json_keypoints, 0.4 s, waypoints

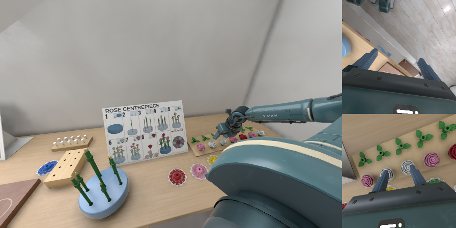R 271 -620 82, 32 -20 -92, -54 -84 0, 57. L 338 331 235, 0 0 -100, 0 100 0, 110. Base. Head -43 30. Camera 96 -61 523, 64 -59 -50, -68 -73 0
{"right": {"points": [232.6, -595.4, 193.0, 291.9, -587.3, 82.1, 250.3, -652.3, 81.9]}, "left": {"points": [337.8, 331.2, 355.1, 337.8, 396.2, 235.1, 337.9, 266.2, 235.2]}, "base": [0.0, 0.0, 0.000], "head": [-0.746, 0.519]}

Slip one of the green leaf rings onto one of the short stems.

{"right": {"points": [247.1, -606.7, 191.6, 298.6, -573.8, 81.9, 292.4, -647.7, 81.8]}, "left": {"points": [337.8, 331.3, 354.5, 337.8, 396.2, 234.5, 337.9, 266.2, 234.6]}, "base": [0.0, 0.1, 0.000], "head": [-0.745, 0.520]}
